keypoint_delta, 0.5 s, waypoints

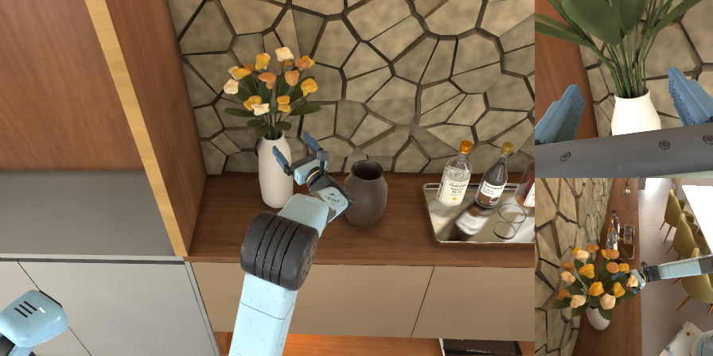R 13 861 1005, -47 -19 86, 88 -5 47, 94. Camera 2097, -5 70 71, 100 7 0

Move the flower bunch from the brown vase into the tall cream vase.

R523500459498500500498500501
